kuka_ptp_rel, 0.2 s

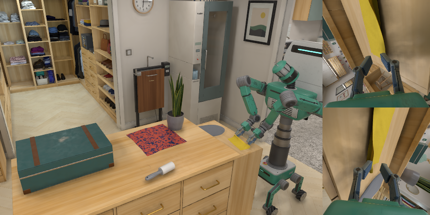R joints 117 -6 31 127 -145 -73 71, 475 -120 372, 81 -6 -58, 58 -5 81, 23. L joints 115 -12 37 118 -144 -68 61, 485 20 372, 81 -7 -59, -59 5 -81, 24. Torso joints 242. Base. Camera 1990 1222 1465, -45 -80 -40, -87 49 0

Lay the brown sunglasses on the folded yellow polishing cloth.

R: PTP_REL {A1 4.43, A2 2.11, A3 2.59, A4 2.03, A5 5.07, A6 5.39, A7 -3.60}
R: GRIP(27.2)
L: PTP_REL {A1 4.27, A2 2.11, A3 2.76, A4 1.58, A5 6.61, A6 5.56, A7 -4.53}
L: GRIP(27.9)
